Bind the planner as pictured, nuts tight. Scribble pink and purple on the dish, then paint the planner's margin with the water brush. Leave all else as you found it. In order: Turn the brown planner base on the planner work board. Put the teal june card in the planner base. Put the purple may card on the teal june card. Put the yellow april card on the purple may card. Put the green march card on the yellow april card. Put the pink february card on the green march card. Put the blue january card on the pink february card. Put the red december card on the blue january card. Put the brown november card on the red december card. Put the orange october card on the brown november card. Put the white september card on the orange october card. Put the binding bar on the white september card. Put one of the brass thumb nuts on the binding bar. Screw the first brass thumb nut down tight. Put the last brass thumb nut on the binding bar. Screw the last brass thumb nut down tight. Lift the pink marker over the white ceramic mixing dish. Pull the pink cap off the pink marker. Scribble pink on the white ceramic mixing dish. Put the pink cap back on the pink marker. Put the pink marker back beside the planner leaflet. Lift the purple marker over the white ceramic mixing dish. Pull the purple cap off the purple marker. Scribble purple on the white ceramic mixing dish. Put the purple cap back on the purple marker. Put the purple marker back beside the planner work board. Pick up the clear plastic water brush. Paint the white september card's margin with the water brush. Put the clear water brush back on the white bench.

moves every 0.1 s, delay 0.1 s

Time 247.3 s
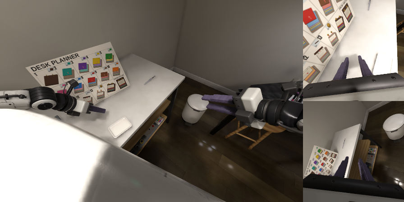C551 R554588322454558567555578470040e629534217 L424624332524587543595488470038e365525256 E524552

R442498498513489527500 L441493481512496501500e510475453
R445496492510486525500e490510530 L443490483513499502500e512472468
R448495487507482522500e487500539 L444488486513501502500e511473483
R448494482504478519500e482495546 L443486491513504502500e508477497
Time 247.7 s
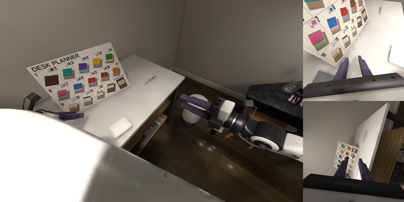C551 R526587321424518563519598495040e624546231 L394621323521576562596494474038e370510234 E524552

R452493480502476516500 L443484497512506503500e504485507
R471495487501485509500 L446486506509507503500e499493519
R490498495500495503500 L447488517506507503500
L451493529501506503500
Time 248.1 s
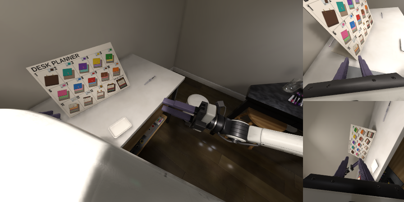C551 R510585314409500541500600500040e618545244 L369615323524566571594503465038e370506242 E524552

L455500538495503503500
L462508544490499502500
L469513546488496502500
R501500500 L479515545490496502500
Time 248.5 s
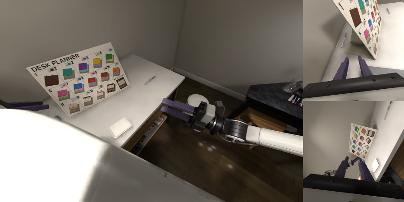C551 R510585314409500541500600500040e618545244 L351616340525574563592502461038e369510266 E524552

L486517543493496501500
L492516538
L497513532499499501500
L498511529
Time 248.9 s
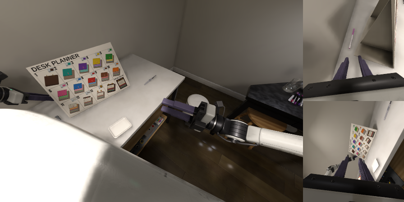C551 R510585314409500541500600500040e618545243 L345622355523580556593499464038e370519277 E524552

L498510526501499501500
L499507516
hold
L500499501
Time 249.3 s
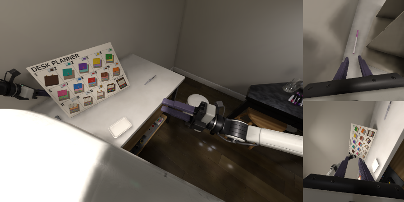C551 R510585314409500541500600500040e618545243 L344626365522580556593500464038e371529282 E524552

hold
hold
hold
hold
L506503508
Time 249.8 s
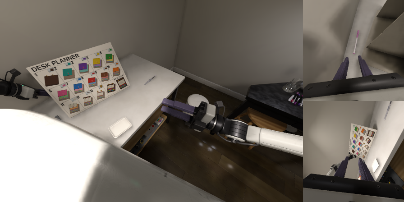C551 R510585314409500541500600500040e618545244 L344626366522580557593500464038e371529282 E524552

L512507516
L513509518
L512508518
L511506516
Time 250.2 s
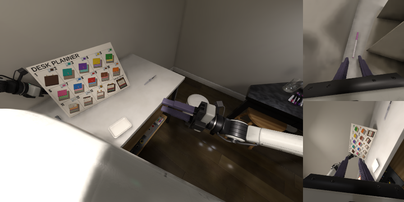C551 R510585314409500541500600500040e618545243 L349629372522580556593500464038e372534284 E524552

L510505514
L509505512
L508506509
L506506507
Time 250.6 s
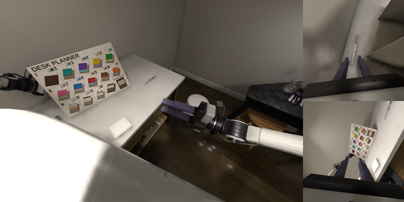C551 R510585314409500541500600500040e618545244 L353632378522580557593500464038e373538286 E524552

L504507505
hold
hold
hold
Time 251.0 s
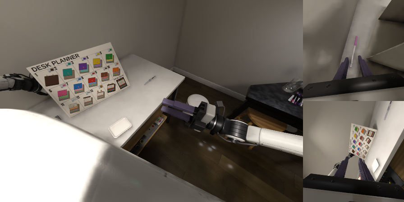C551 R510585314409500541500600500040e617545244 L355633379522580557593500464038e373540287 E524552

hold
hold
L500501501500500500484
L500500501500500500462
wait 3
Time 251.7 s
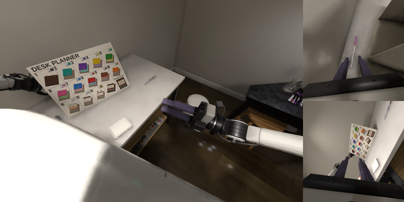C551 R510585314409500541500600500040e618545244 L355633379522580556593500464024e373540287 E524552

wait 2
L500500500
hold
L500499499
L497497496
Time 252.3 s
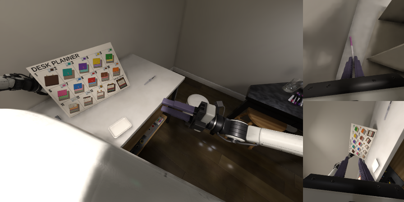C551 R510585314409500541500600500040e618545244 L355633380522580557593500464008e373540287 E524552

L493494492
L489493487
L486493483
L485493481
